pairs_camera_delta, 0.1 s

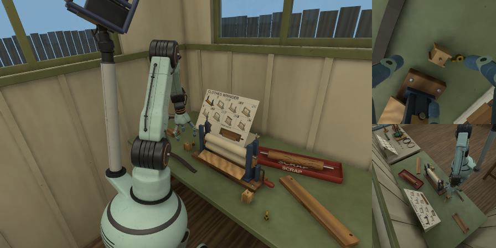R -5 62 1250, 16 86 49, 73 -44 52, 95, tips 0 -55 147, 48 28 147, -48 28 147. Base. Camera 740, -8 -89 -45

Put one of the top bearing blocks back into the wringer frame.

position x=-3 y=+24 z=+16 rotation rx=+0.4 ry=-0.1 rz=+0.0 grip=-1 thumb thumb_x=+0 thumb_y=+0 thumb_z=+0 index index_x=+0 index_y=+0 index_z=+0 middle middle_x=+0 middle_y=+0 middle_z=+0 | base forward=+0 left=+0 turn_left=+0.0
